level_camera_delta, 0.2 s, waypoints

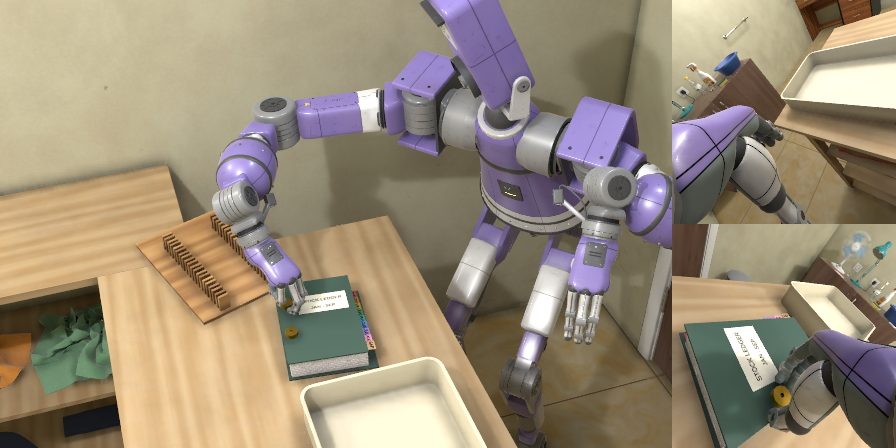R -146 1310 1415, 0 100 0, 70 0 -71, 32, tips 15 23 124, 24 70 125, 6 70 125, -10 40 66. L 371 1173 1218, 0 100 0, 33 0 94, 96, tips 15 12 123, 21 -106 124, 4 -106 125, -13 -107 122. Base. Camera 1378, -2 62 78, 100 4 0

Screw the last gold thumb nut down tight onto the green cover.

R501501499500446500501t500500500i500500500r500500500 L500501500
